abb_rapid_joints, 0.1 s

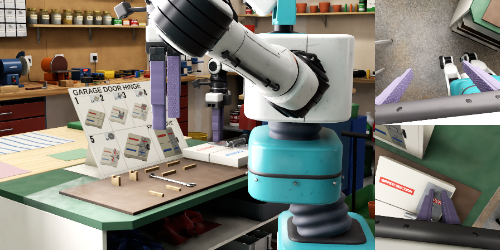R joints 54 97 -66 65 99 -81 -17, 282 -726 62, 1 0 -100, -26 -96 0, 19. L joints 127 58 -87 128 128 -104 75, 280 220 283, 0 0 -100, 0 -100 0, 128. Torso joints 383. Base. Camera 85 1201 437, 16 -97 -17, -99 -16 0
T_ROB_R: MoveAbsJ [53.8,96.8,-65.9,64.6,98.9,-80.7,-16.8], vmax, fine, tool0;
T_ROB_R: g_MoveTo 19.0;
T_ROB_L: MoveAbsJ [127.4,58.4,-86.7,128.3,128.0,-104.1,75.4], vmax, fine, tool0;
T_ROB_L: g_MoveTo 128.0;
Set_torso [382.6];
Set_base [0.0,0.0,0.0];

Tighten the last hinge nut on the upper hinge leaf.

T_ROB_R: MoveAbsJ [55.4,96.6,-67.1,64.3,98.7,-81.1,-46.2], vmax, fine, tool0;
T_ROB_L: MoveAbsJ [127.4,58.4,-86.7,128.3,128.1,-104.1,75.4], vmax, fine, tool0;
Set_base [-0.1,0.0,0.0];
